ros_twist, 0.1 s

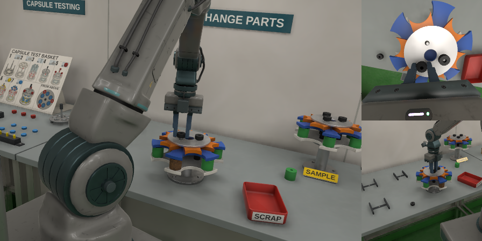R 531 105 155, 0 0 -100, 44 -90 0, 26. Base. Camera -243 -330 476, 83 47 -30, 52 -85 8

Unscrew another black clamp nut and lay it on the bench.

twist: {linear: {x: 0.000, y: 0.000, z: 0.000}, angular: {x: 0.00, y: -0.03, z: 2.24}}
gripper: {position: 0.000}
cmd_vel: {linear: {x: 0.000, y: 0.000}, angular: {z: 0.00}}
